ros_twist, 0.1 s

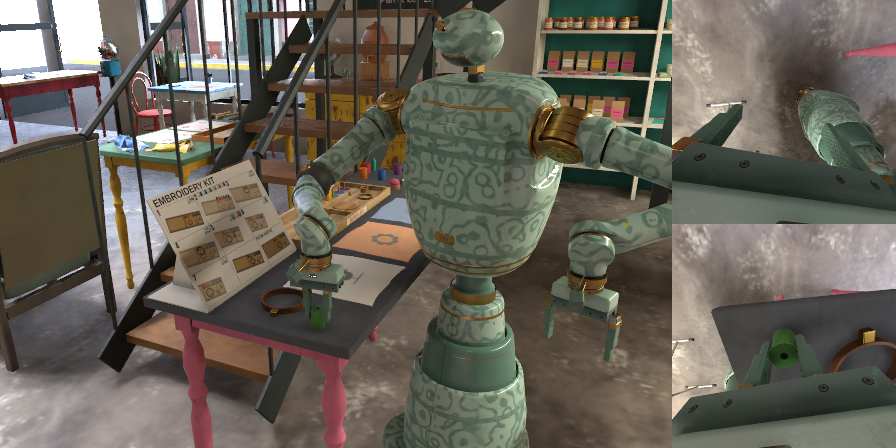R 519 -73 874, 0 0 -100, 45 -89 0, 32. L 259 402 891, 0 0 -100, 0 -100 0, 110. Base. Camera 1300 796 1520, -65 -67 -35, -71 70 -2

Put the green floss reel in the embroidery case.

right_twist: {linear: {x: -0.012, y: -0.012, z: 0.190}, angular: {x: 0.00, y: 0.00, z: 0.00}}
right_gripper: {position: 0.029}
left_twist: {linear: {x: 0.000, y: 0.000, z: 0.000}, angular: {x: 0.00, y: 0.00, z: 0.00}}
left_gripper: {position: 0.110}
cmd_vel: {linear: {x: 0.000, y: 0.000}, angular: {z: 0.00}}
